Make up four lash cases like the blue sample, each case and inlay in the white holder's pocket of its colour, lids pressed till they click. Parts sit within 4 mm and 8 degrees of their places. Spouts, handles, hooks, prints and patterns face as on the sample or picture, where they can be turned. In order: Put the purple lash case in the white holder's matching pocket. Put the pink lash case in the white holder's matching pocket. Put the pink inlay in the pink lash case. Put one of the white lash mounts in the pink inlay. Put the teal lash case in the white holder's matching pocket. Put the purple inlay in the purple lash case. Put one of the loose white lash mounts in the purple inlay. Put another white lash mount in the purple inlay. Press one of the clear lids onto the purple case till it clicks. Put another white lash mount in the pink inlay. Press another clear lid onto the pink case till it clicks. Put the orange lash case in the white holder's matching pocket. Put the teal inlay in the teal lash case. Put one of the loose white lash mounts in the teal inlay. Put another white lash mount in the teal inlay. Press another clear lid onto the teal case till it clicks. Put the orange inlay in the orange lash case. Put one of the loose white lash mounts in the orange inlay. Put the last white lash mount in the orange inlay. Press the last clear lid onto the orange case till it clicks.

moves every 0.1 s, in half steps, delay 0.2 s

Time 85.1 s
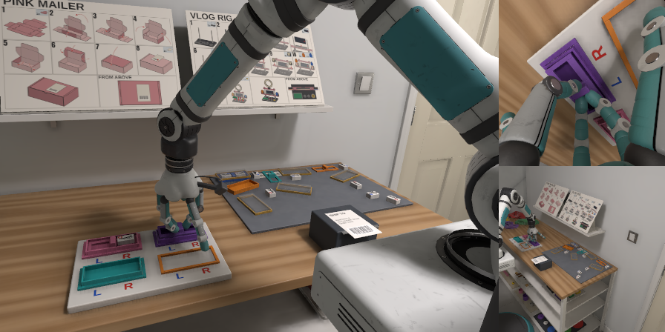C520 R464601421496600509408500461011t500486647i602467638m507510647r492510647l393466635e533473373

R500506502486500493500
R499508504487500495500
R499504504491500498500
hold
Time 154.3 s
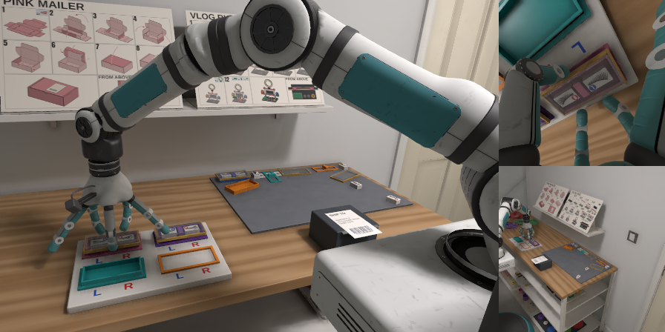C520 R430602409500600500463500593064t500460646i611464631m524533646r477532646l389464631e514494371

R504472499t500506500m496495500r503495500
R512460510502512502500t500509500m495492500r505493500
R531460528503530503500t500510500m493491500r507491500
R548468551506550507500t500511500m493491500r507491500
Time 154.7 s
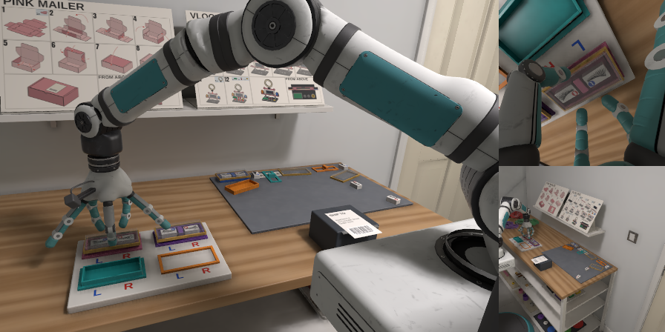C520 R430598409500600500464500593057t500464646i612464630m522530646r478529646l387463629e515493371

R561482567506566507500t500511500m493491500r507491500
R569492571506574509500t500511500m493491500r507491500
R571498573506576511500t500510500m493491500r506491500
R569498573505576513500t500503499i498500502m498497499r502497499l502501501
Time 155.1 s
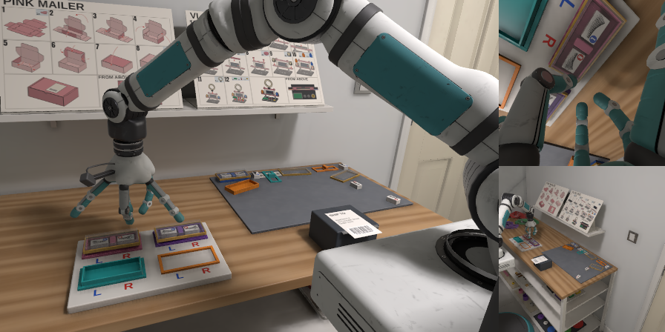C520 R440593421497600505504495600031t500478646i613464629m514519647r486519647l387463629e521485373

R569498573503576514500t500500501i500499500m500499500r500499500l500500499
R569496573503576514500t500502500m499498500r501498500l499500499
R569498573503576516500t500501500i500501500m499498500r501499500l499500499
R569498573502576518500t500503498i497501503m498497498r502497498l501500501
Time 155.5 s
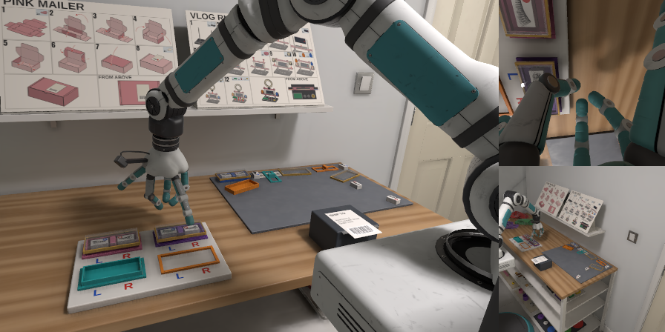C520 R455593437491599511557496582019t500483647i612463630m510514646r490514646l389464630e530479378

R571498573500574518500t500501500i501500500m499498500r502498500l499500500
R569496575500574518500t500502499i499500500m499498499r501499499l500500501
R569498573500574520500t500502499i498501501r501499499l503501503
R569498573498574521500t500500501i501500499m500500501r500500501l501500500
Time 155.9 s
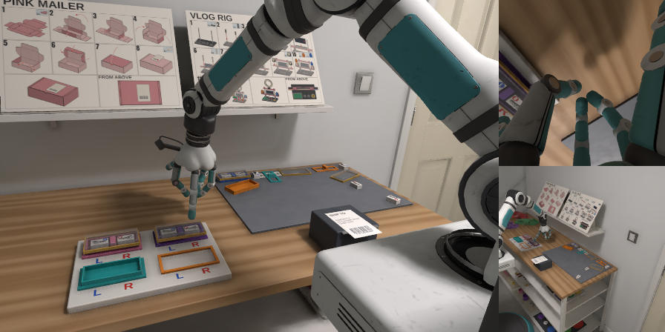C520 R469593453487597518592506538013t500486646i612463630m509512646r491512646l387463629e538475383

R571498573497574523500t500500501m499500500r500500501
R569498575497572525500t500501500i502499498m499499500r501499500l499500499
R569498573495572526500t500500501i504499496m500500501r500500501l498499498
R569498573493572526500t500499500r500500501
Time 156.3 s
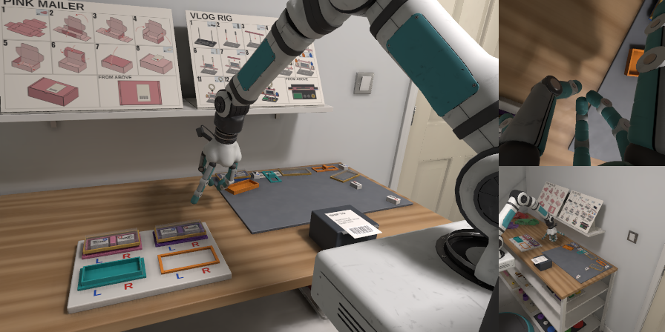C520 R484593470482595525596522484012t500486646i609465633m508511646r492511646l391465633e545474388

R569500573494572528500i504499496m500501500
R559512573495562526500l496499496
R542530571496550521500r500500499
R521534567497532515500
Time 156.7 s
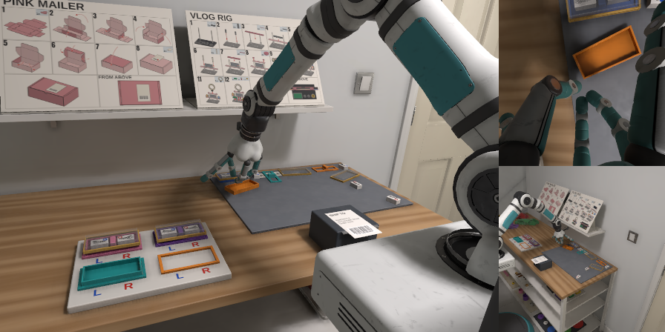C520 R498593486478593531569537437012t500486646i608465633m508511647r492511647l392465634e552475394

R499518560499514506500i506498494
R488502541
R494496518i504499496
Ri504499496
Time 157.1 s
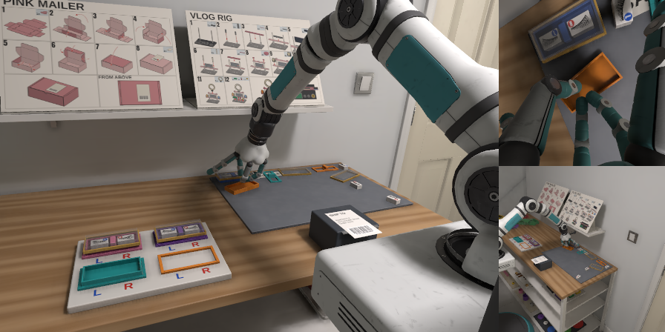C520 R500599500477591533552541425012t500486646i609465633m508512646r492511646l392465634e553484403

hold
R502498498i504498496
hold
hold
R500500500
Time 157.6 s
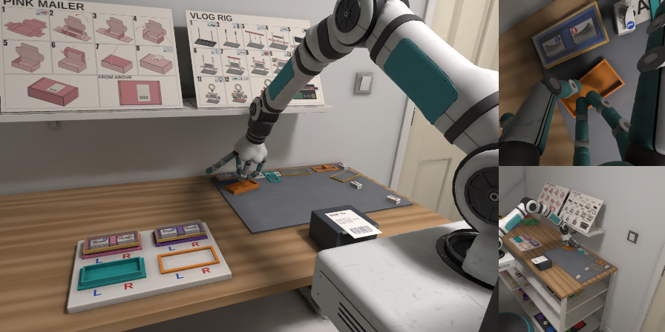C520 R500599501477591533552541425012t500486646i610464632m508512646r492511646l392465634e553485404

hold
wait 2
R503510497
R503520497
R503524497
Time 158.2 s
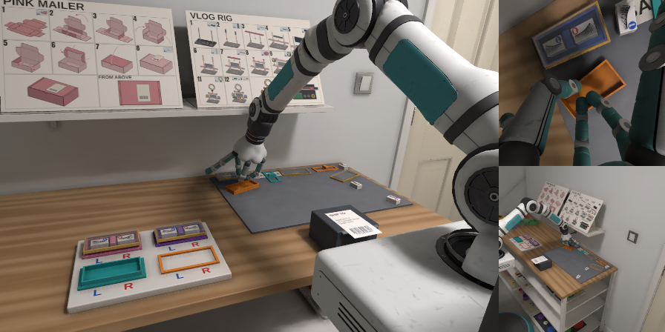C520 R499599501477591533552541425012t500486646i611464631m508512646r492511646l392465634e553486404

R503518497
R502510498
R503504497500500500500
R516500488495500497500
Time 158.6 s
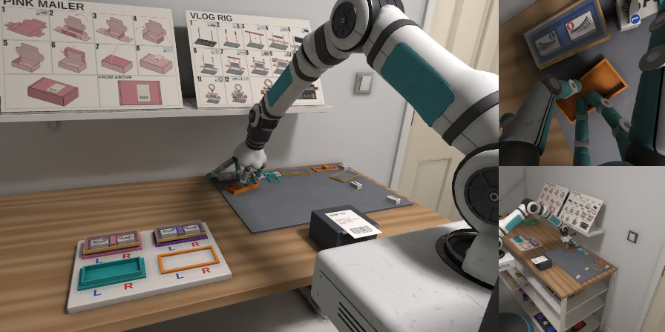C520 R499604501477591533552541425012t500486646i611464631m508512646r492511646l392465634e552488405

R530498479490500494500
R543498470486500491500
R550498465483500487500
R553500460481500486500
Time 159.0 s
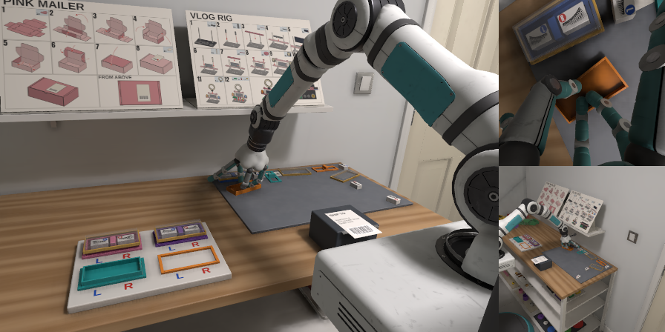C520 R502605499479593530553537424012t500486646i611464631m508511646r492511646l392465634e553487405

R551498460481500486500
R551500462481500486500
R549500463481500488500
R546500466483500489500
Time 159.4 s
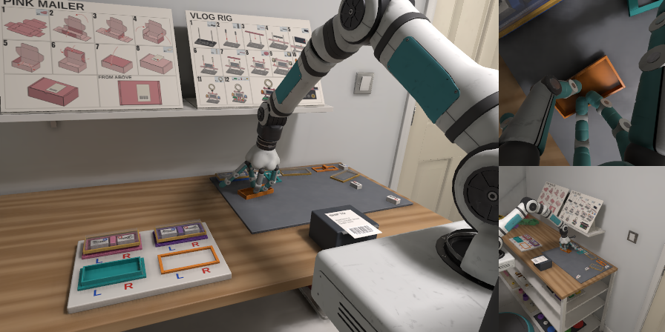C520 R513605490488598518556521420012t500486646i611464631m508511646r492511646l392465634e555484404

R539496471486500491500
R523484483490500494500
R509470494
R502468500
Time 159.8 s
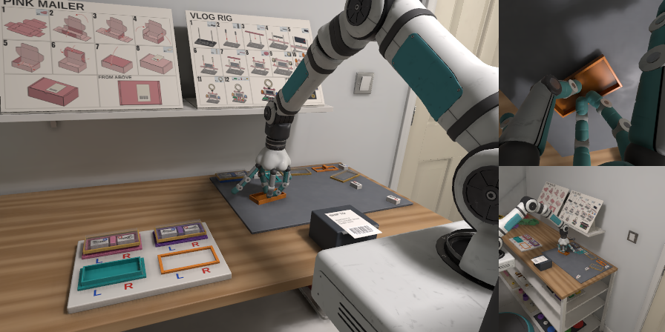C520 R522605483496600505557507418012t500486646i611464631m508511646r492511646l392465634e558482404

R502474500
R500484500
hold
R502498498
